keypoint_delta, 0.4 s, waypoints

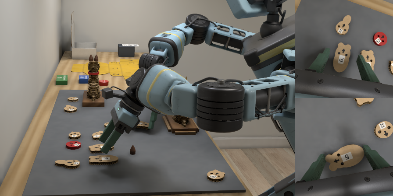R -8 475 1245, -17 95 -26, -85 0 53, 88. L -103 448 996, -53 84 -10, -19 0 98, 64. Base. Camera 515, 1 30 96, 100 -4 0

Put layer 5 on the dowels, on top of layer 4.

R520424500535501533523501450 L500500500 B500500500
